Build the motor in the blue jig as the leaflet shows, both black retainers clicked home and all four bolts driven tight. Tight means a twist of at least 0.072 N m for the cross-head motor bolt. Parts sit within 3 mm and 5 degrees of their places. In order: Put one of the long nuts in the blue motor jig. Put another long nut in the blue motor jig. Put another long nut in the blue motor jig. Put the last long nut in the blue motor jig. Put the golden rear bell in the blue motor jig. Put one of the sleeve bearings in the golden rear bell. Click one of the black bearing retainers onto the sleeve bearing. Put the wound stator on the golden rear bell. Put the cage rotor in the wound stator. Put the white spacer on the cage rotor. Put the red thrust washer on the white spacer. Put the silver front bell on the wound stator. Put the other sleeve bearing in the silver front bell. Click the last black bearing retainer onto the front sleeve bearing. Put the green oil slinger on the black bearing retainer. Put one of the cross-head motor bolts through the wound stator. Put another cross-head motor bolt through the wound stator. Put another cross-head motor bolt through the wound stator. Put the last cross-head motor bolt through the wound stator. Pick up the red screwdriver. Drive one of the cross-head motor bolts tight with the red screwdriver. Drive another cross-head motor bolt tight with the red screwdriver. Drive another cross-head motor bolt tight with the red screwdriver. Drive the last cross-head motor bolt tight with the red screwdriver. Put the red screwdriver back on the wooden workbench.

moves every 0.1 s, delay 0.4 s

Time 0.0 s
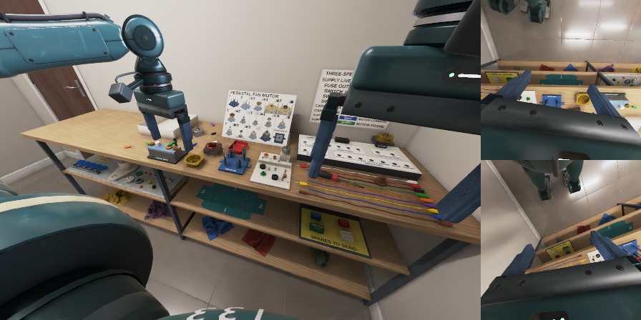C534 R537533282500600499413500550110e598490241 L456551343500600500413501550110e396504299 E530535

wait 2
L499500500
L498500500500499499500
L496500499500498498500
L495500499499497498500e495504496
L494500499499497498500e495503495
L493501498499496498500e493507495
L493501498499495497500e491510494
L493502498499495496500e491511494
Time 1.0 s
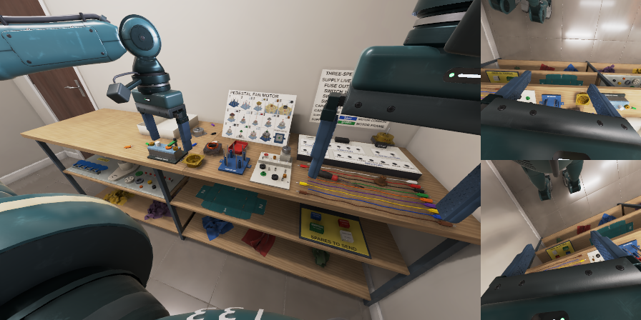C534 R537533282500600499413500550110e598490241 L455551343502600499412502548110e394506298 E530535

L493502497498496495500e491512494
L493503496498496495500e490515494
L494504496498495495500e491517496
L496505496497496495500e492518498
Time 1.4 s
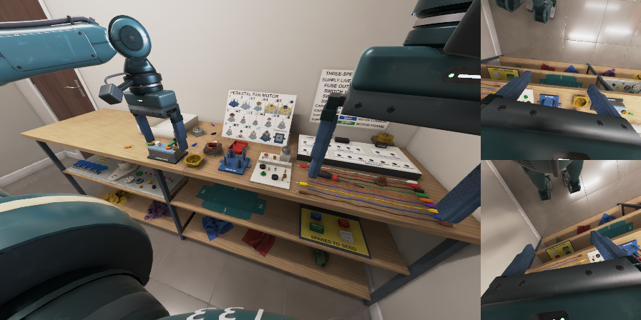C534 R537533282500600499413500550110e598490241 L452551342507600498410507542110e391510295 E530535

L498505496497497494500e493519499
L500505496497497494500e494521501
L502505495497497494500e495522502
L505506495496499494500e496521503
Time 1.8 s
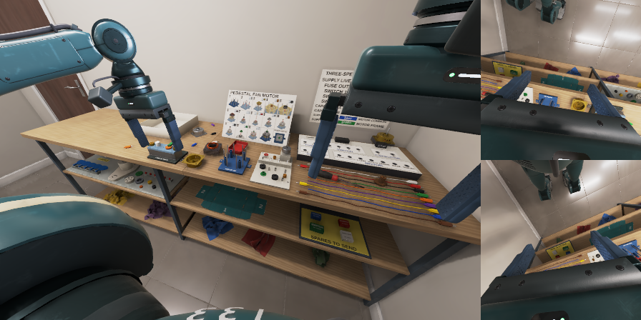C534 R537533282500600499413500550110e598490241 L449553340515599496408515536110e387518294 E530535

L508505495496500494500e499521507
L510504496497500495500e501522510
L512503496497501496500e503519512
L514502496497503496500e505516514
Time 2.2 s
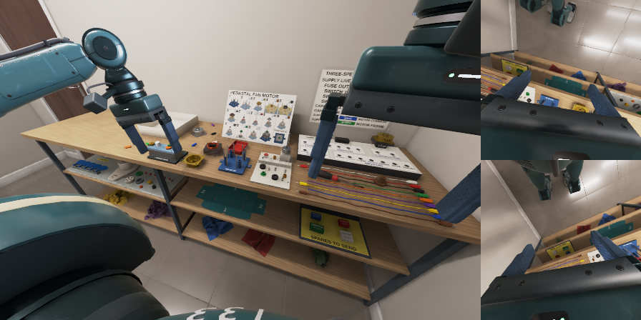C534 R537533282500600499413500550110e598490241 L450555338524597492408526531110e384527294 E530535

L515501495497504497500e506514515
L516500495498504498500e507511516
L517498495499504499500
L517496495499505500500
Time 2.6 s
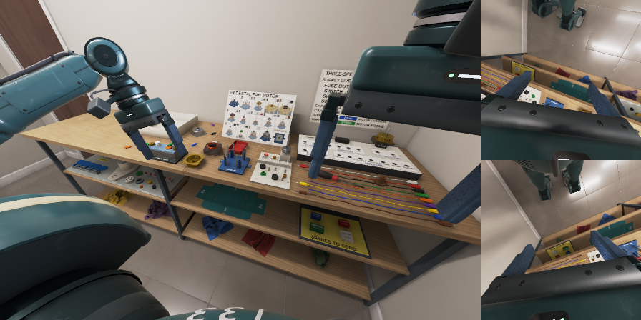C534 R537533282500600499413500550110e598490241 L455557336531594486411534531110e386535299 E530535

Re500500500 L517495495500505501500e512503518
L516494495501505502500e512498515
Re500500500 L516492494502505503500e513493516
L515492495502505504500e513491514
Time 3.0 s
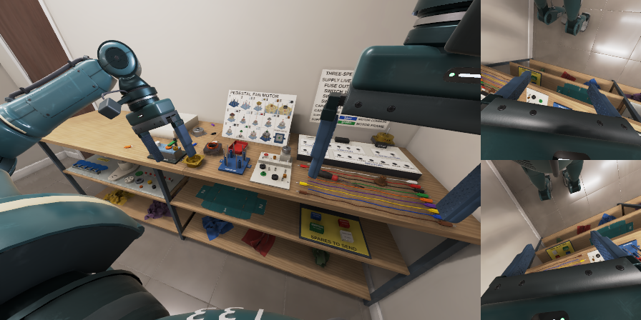C534 R537533282500600499413500550110e598490241 L462556334532593482414537536110e390540307 E530535

L512492496502504504500e513489513
L510492496503504505500e512487511
L509491495504503505500e512486510
L507491496504503505500e511485508
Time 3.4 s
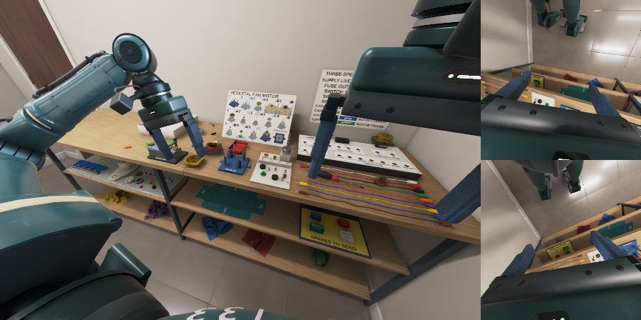C534 R537533282500600499413500550110e598490241 L469554332527594481416533543110e395537313 E530535

L506491497504502506500e509483506
L504491497505501506500e508483504
L503492497505501505500e508485503
L502492498504500505500e506487502
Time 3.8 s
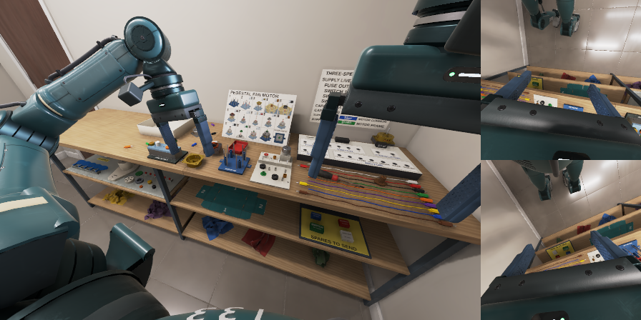C534 R537533282500600499413500550110e598490241 L473550330519597485416524549110e400531318 E530535

L500492499504500505500e506484500
L500493499504500505500e504485499
L500494498503499504500e504488499
L499495499503499503500e503491499
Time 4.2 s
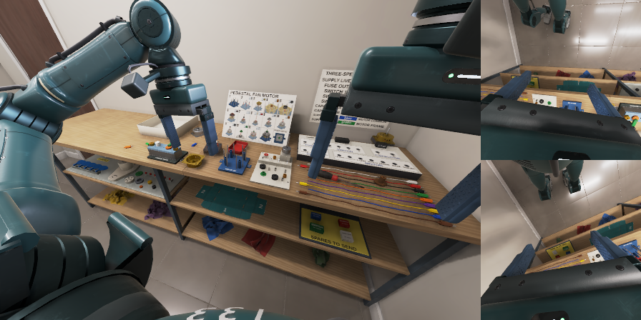C534 R537533282500600499413500550110e598490241 L475546329510599492415513551110e404525319 E530535

L499496500503499503500e502492499
L499497500e502494499
L500498499501500501500e501496499
L500498500501500501500
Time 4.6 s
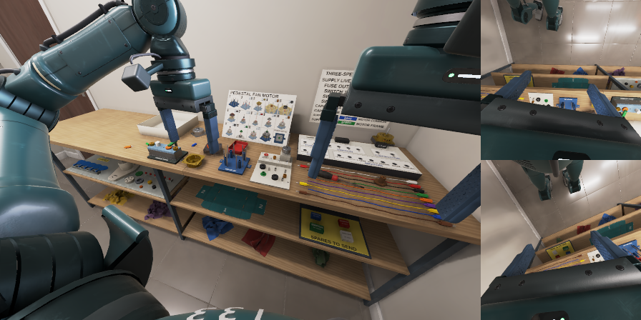C534 R537533282500600499413500550110e598490241 L475543328503600497414504551110e405519319 E530535

L500500500
hold
hold
hold
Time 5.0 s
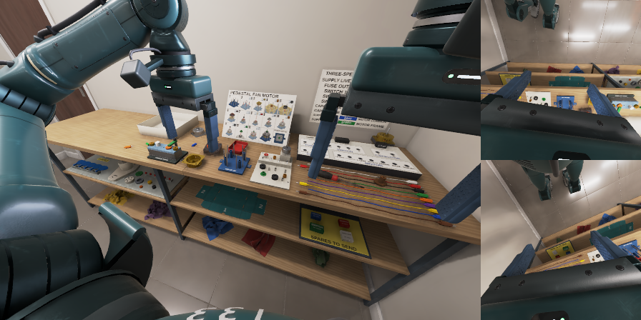C534 R537533282500600499413500550110e598490241 L475542328500600500414500551110e406517318 E530535

B501501500
B503503501
B506507503
B509512504
B513516505
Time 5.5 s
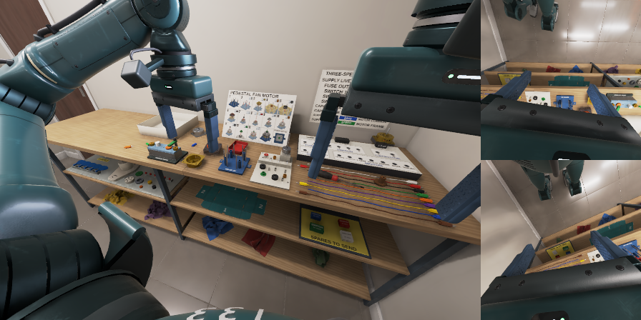C534 R537533282500600499413500550110e598490241 L474542328500600500414500551110e406517319 E530535

B516519507
B518522508
B521525509
B523528510
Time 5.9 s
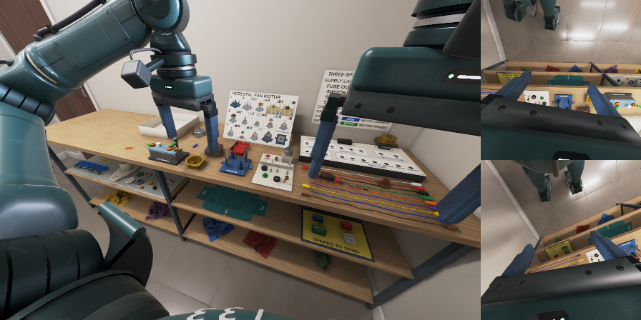C534 R537533282500600500413500550110e598490243 L474542328500600500414500551110e405517320 E530535

B525530511
B527532511
B529535512
B530536513
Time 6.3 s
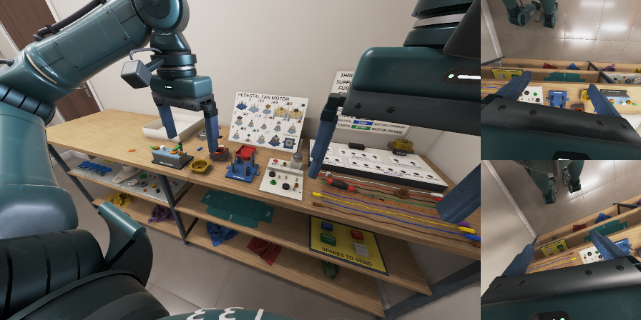C534 R537533282500600500413500550110e598490244 L474542328500600500414500551110e405517320 E530535

B531537513
B532538513
B532539514
B532539514
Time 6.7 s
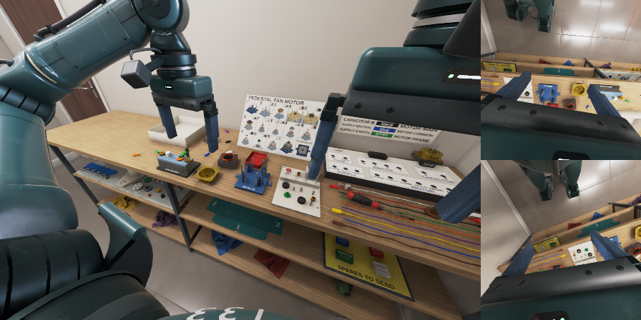C534 R537533282500600499413500550110e597490244 L474542328500600500414500551110e404517320 E530535

B531538514
B531537513
B530536513
B529535512
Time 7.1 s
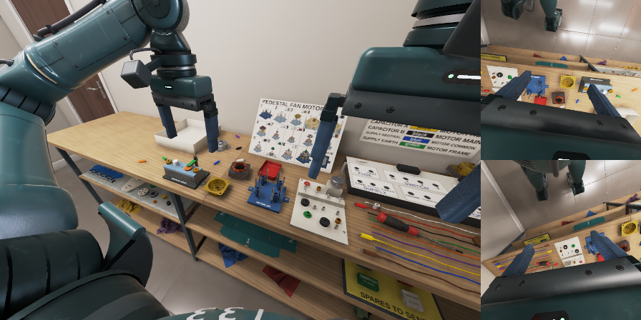C534 R537533282500600499413500550110e597490244 L474542328500600500414500551110e404517320 E530535

B527533511
B525531511
B523528510
B521525509
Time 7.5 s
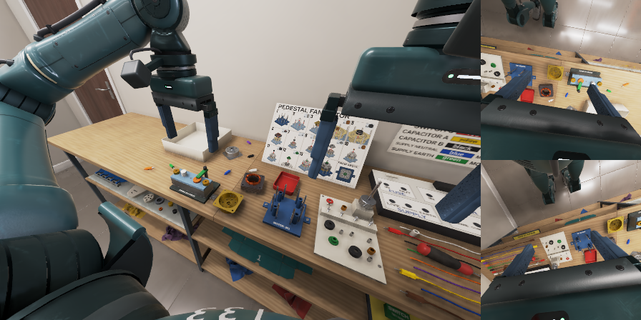C534 R537533282500600499413500550110e597490244 L474542328500600500414500551110e405517320 E530535

B518521508
B515518506
L500499499 B512515505
B509511504
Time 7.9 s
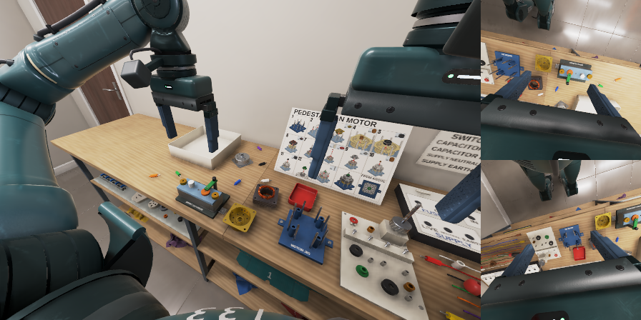C534 R537533282500600499413500550110e598490243 L475542328500600500414500551110e405517319 E530535

B506507503
B503504501
hold
hold
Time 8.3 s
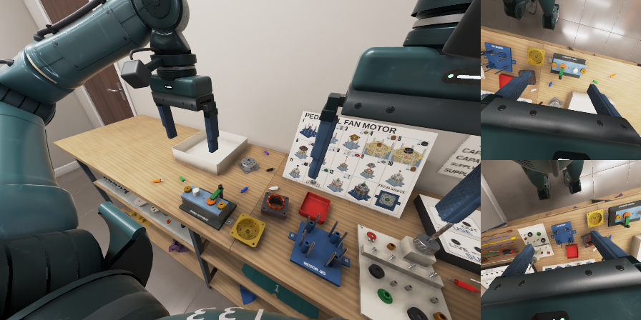C534 R537533282500600499413500550110e598490241 L474542328500600500414500551110e406517319 E530535

hold
hold
hold
E496501
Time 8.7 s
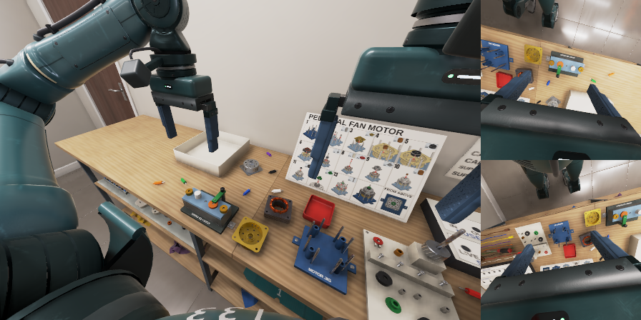C534 R537533282500600499413500550110e598490241 L474542328500600500414500551110e406517318 E530535

E476506
E445514
E412522
E390527
E384529
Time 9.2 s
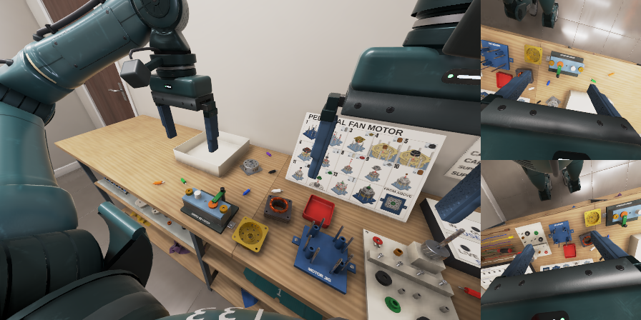C534 R536533283500600499413500549110e598490242 L473542328500600500413500550110e405517317 E530535

E398526
E429518
hold
hold
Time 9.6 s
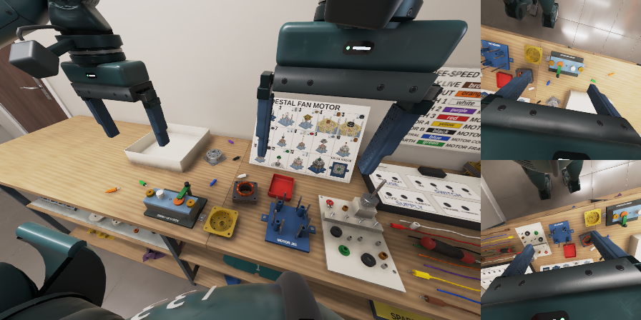C539 R514531293500600499401500514110e587488277 L440540312500600500401500515110e379515278 E508540

hold
hold
hold
hold
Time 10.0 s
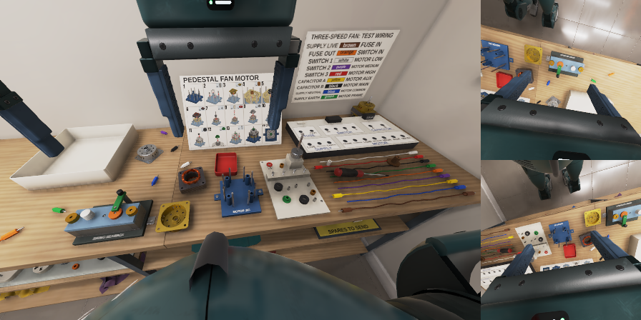C544 R495529295500600499401500484110e569487302 L418538291500600500401500485110e371514240 E491545

R502502501 L501502500
R514513507 L504514503
R528525514 L507527506
R537532518 L510535508
R539534518e540524502 L512539508
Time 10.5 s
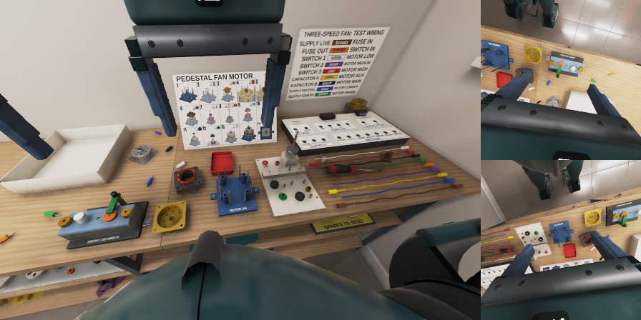C544 R495530295500600500401500483110e568487303 L417539290500600500401500484110e371514239 E490545

R538534518e540524498 L511538507
R538534518e539526496 L509532506
R539534518e538528493 L506521504
R539534518e536528490 L503511502
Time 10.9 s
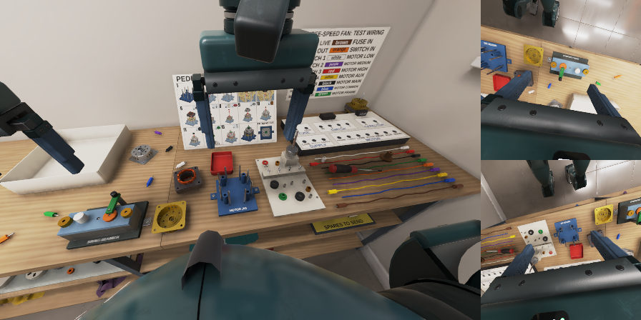C544 R509542302500600499401500483110e583496305 L421553293500600500401500484110e370517241 E490545

R539533518501501499500 L501504501
R538533518 L500501500
R538534518
R536532517 L500500500
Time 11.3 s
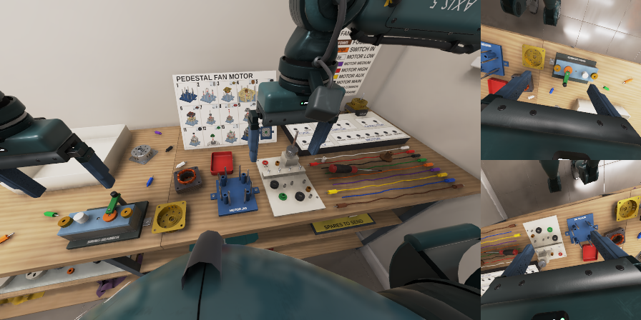C544 R526557309500600499401499483110e600508302 L424563295500600500401500484110e370519244 E490545

R525524512
R514514507
R505506503
hold
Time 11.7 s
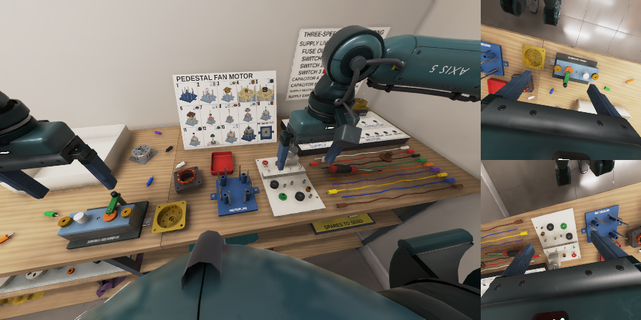C544 R542572317500600500401500483110e614521294 L424563295500600500401500484110e370519244 E490545

R500500500
hold
hold
R500512509500494500460
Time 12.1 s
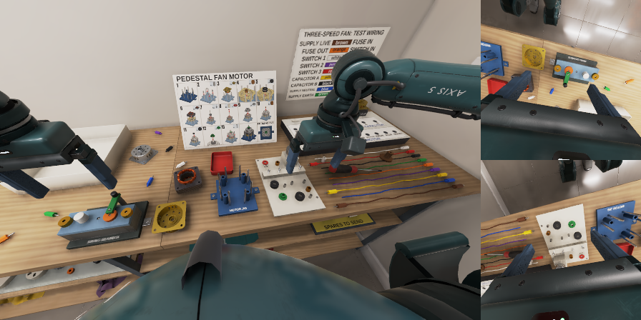C544 R546576319500600500401500483110e616524293 L424563295500600500401500484110e370519244 E490545

R500525518500488500460e495505507
R500537522500485500460
R500543523500484500460
R500546524500484500460
R500546523500485500460
R500541518501488500460
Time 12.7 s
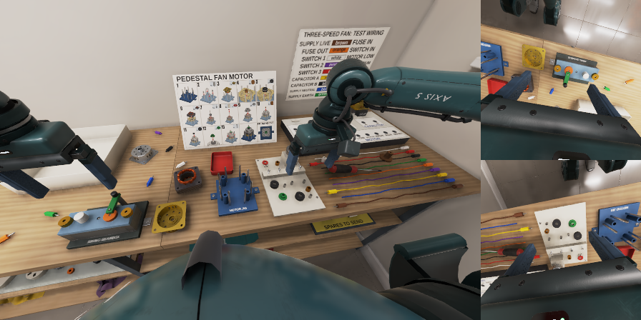C544 R546583324500600500404500472094e614526295 L424563295500600500401500484110e370519244 E490545

R500533512501492500460e494509507
R500521506501496500466
R500511502
hold
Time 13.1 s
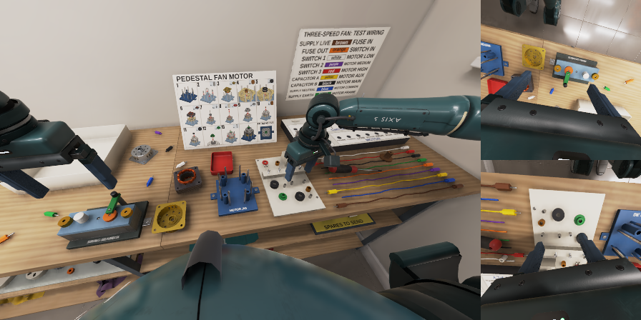C544 R546603334500600499413500451058e611533300 L424563295500600500401500484110e370519244 E490545

hold
hold
hold
hold
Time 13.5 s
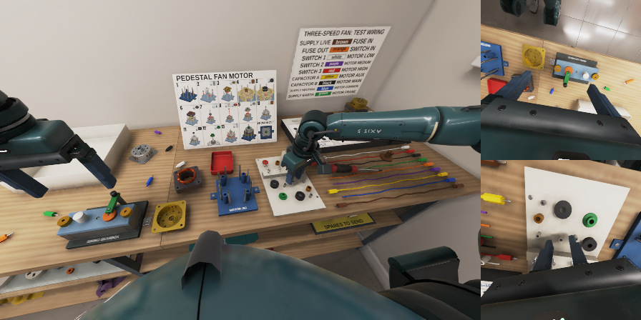C544 R546611336500600500416500446022e609534302 L424563295500600500401500484110e370519244 E490545

R500501500500495500500
R500503499500490500500
R500506499499492500500
R500508499499496500500
hold
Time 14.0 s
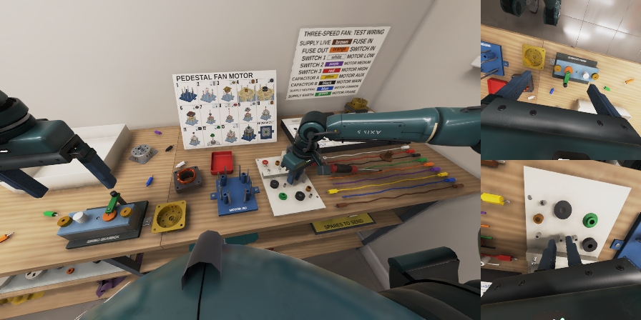C544 R546611336500600500417500444019e609534302 L424563295500600500401500484110e370519244 E490545

R500502500
hold
R500500500500500500492
hold
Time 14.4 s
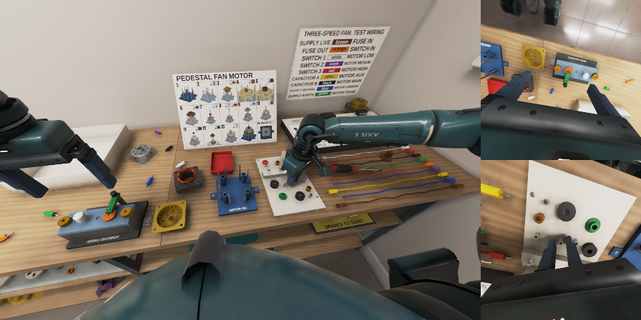C544 R546613335500600500422500437019e609535302 L424563295500600500401500484110e370519244 E490545

hold
R500500500500500500496
hold
R500500500500500500497
hold
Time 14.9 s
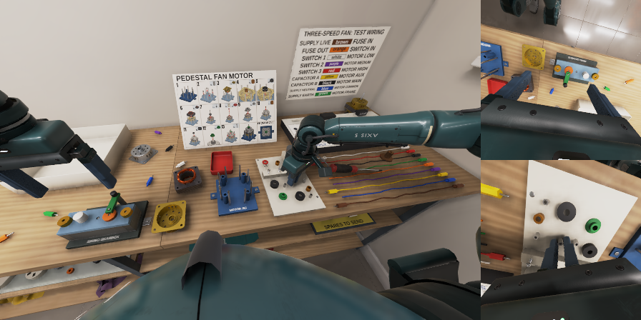C544 R546613336500600500422500437011e609535302 L424563295500600500401500484110e370519244 E490545

hold
hold
hold
R498483499500499500500
